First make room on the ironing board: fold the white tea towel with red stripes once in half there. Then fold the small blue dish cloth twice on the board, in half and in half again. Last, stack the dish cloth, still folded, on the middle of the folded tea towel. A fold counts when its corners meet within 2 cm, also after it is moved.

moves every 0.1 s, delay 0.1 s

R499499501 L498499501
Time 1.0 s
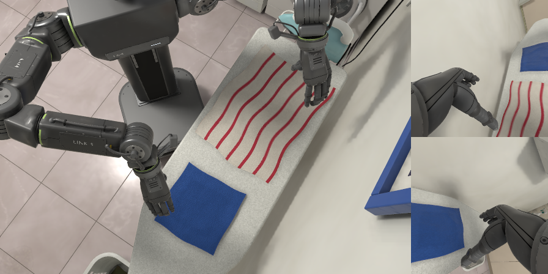C574 R471721275499600500531500405081t513490603i518589604m503590605r489590602l476588586e389667312 L556691336500600500469500595081t513510603i518411604m503410605r489410602l476412586e559669430

R502502504500499500500 L499504504500499500500
R507507508500497499500 L501511509499497500500e500506509
R515514515500494499500 L505523517499494500500e499511519
R523521523501492498500 L507535524499492501500e495512528
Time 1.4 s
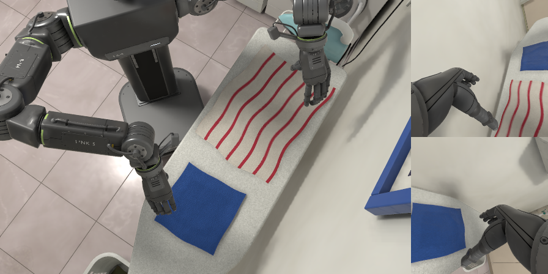C574 R472723276500600500533500406081t513490603i518589604m503590605r489590602l476588586e389667311 L557694337500600500467500594081t513510603i518411604m503410605r489410602l476412586e559670431

R530525529501490498500 L509545531499490501500e492515535
R534529532501488497500 L509550534498488502500e487511538
R535530533501487497500 L510552536498487502500e481503537
R535531533501487497500 L510553536499487502500e477494534
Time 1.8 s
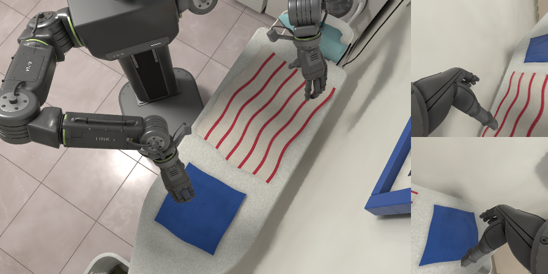C574 R485733287502600501546500411081t513490603i518589604m503590605r489590602l476588586e399672309 L561712349498600497454502589081t513510603i518411604m503410605r489410602l476412586e555675446

R534530533501488498500 L510554536499487501500
R535530533501488497500 L510554536499488501500
R535530533501488497500 L510553536499488501500
R536531533501487497500e533521503 L510553536499488502500
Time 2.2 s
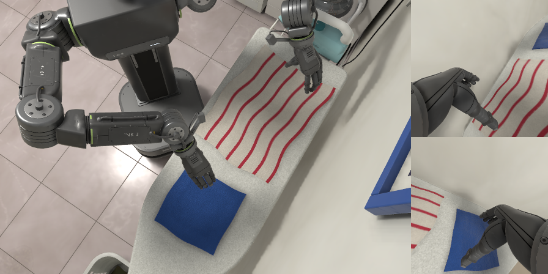C574 R498744297505600503559500419081t513490603i518589604m503590605r489590602l476588586e410678309 L566731361497600494441503581081t513510603i518411604m503410605r489410602l476412586e547672456

R536530533501487497500e533521505 L510553536499487502500
R535530533501488497500e534523507 L510553536499487501500
R534530532501488497500e530533505 L509552536499487501500
R533530531501488497500e527545504 L509550534499488501500
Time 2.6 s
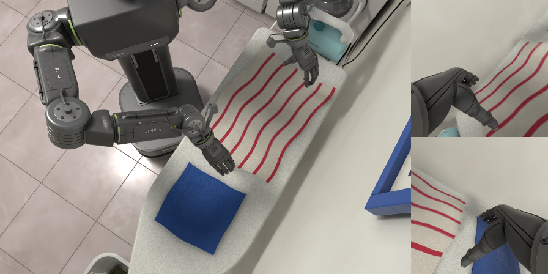C574 R512755309507600505571499429081t513490603i518589604m503590605r489590602l476588586e421686310 L570750373496600492429503571081t513510603i518411604m503410605r489410602l476412586e545674461

R529525527501490498500e519548503 L508543529499490501500
R522520521501492498500e514544503 L506534523500492500500
R513512513500495498500e508530502 L503521515500495500500
Re504517503 L500510508
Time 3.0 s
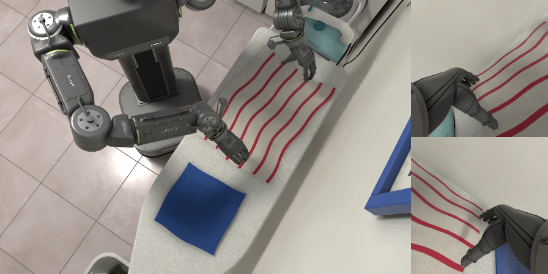C574 R521763316508599507578498437081t513490603i518589604m503590605r489590602l476588586e427701311 L573763381496599490422503563081t513510603i518411604m503410605r489410602l476412586e545681464

hold
hold
hold
hold
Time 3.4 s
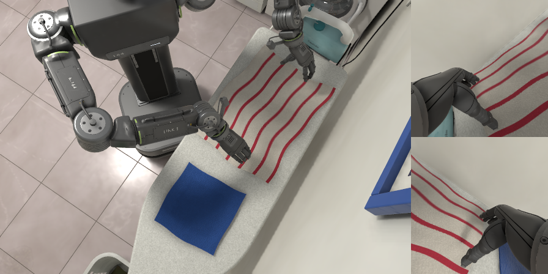C574 R521763317509599507578497438081t513490603i518589604m503590605r489590602l476588586e427703311 L573764382496599490422503562081t513510603i518411604m503410605r489410602l476412586e545681464

hold
hold
R498498501 L498498501
hold
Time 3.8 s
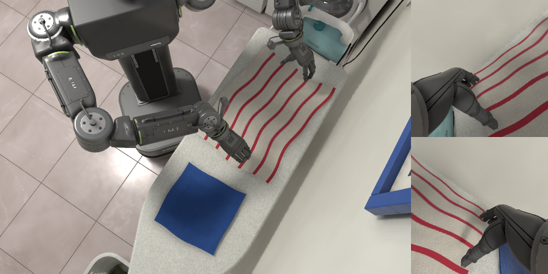C574 R521763317509599507578497438081t513490603i518589604m503590605r489590602l476588586e427703311 L573763382495599490422503562081t513510603i518411604m503410605r489410602l476412586e545681464

R498499501
hold
hold
hold
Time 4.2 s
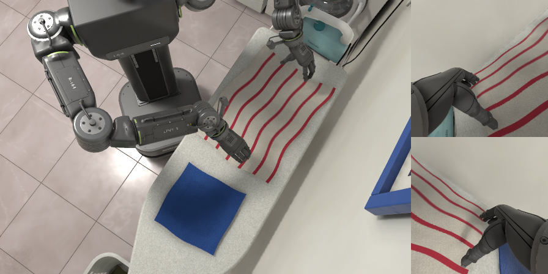C574 R521763317509599507578497438081t513490603i518589604m503590605r489590602l476588586e427703311 L573763382495599490422503562081t513510603i518411604m503410605r489410602l476412586e544681464

R497506501e499511500 L498506501
R496514501e499521500 L498514502
R496523500e495531500 L498523503
R496526500500500500500e496535502 L498526504
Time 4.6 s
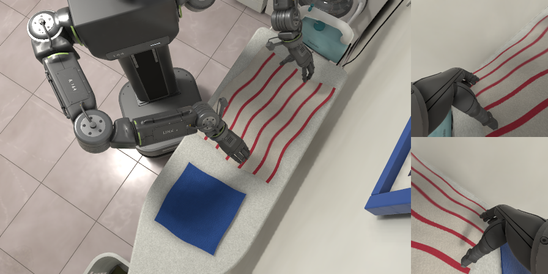C574 R521767317509599507578497438081t513490603i518589604m503590605r489590602l476588586e426708311 L573767382495599490422503562081t513510603i518411604m503410605r489410602l476412586e546684464

R496524500e497532503 L497523503
R496518501e497525503 L497518502
R497513500e498518503 L498512502
R498509500e499515503 L499509501
